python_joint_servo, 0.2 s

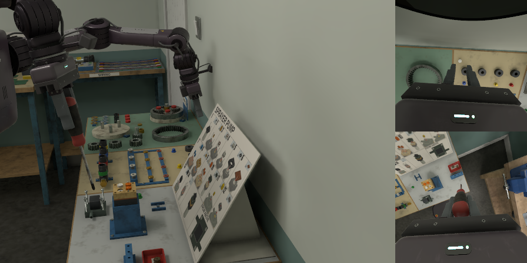R joints 155 45 -132 105 -82 33 -45, 484 -270 366, 21 0 -98, 7 -100 2, 29. L joints 103 55 -114 53 -71 10 108, 603 533 140, 21 7 -97, 31 -95 0, 26. Torso joints 730. Base. Camera 894 -1102 646, -17 93 -33, 98 17 -3
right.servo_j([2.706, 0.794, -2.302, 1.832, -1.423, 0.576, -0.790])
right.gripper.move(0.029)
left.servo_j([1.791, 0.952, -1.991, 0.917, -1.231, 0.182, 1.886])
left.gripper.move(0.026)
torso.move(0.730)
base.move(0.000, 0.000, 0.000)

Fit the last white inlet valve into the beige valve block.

right.servo_j([2.710, 0.797, -2.301, 1.837, -1.425, 0.576, -0.789])
right.gripper.move(0.000)
left.servo_j([1.679, 0.938, -1.973, 0.889, -1.134, 0.179, 1.899])
